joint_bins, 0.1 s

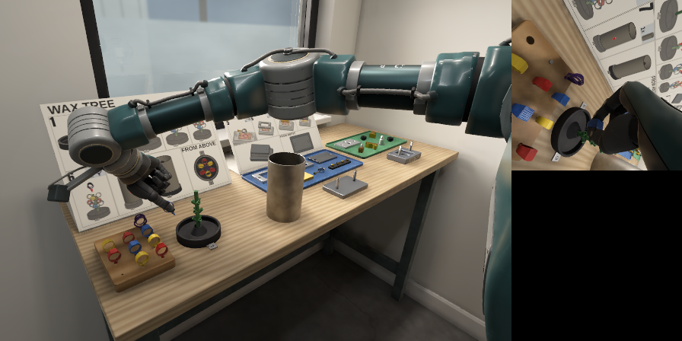R joints 88 -2 -106 53 67 -102 65, 612 -20 86, -43 -46 -78, 87 -43 -23, 0, tips 15 41 123, 17 52 124, 6 44 64, -9 41 57, -21 41 52. Torso joints 681. Camera 142 304 414, 55 -73 -41, -79 -61 2

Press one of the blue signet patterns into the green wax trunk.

126 131 127 131 127 127 127 1 128 128 128 128 128 128 128 128 128 128 128 128 128 128 128 128
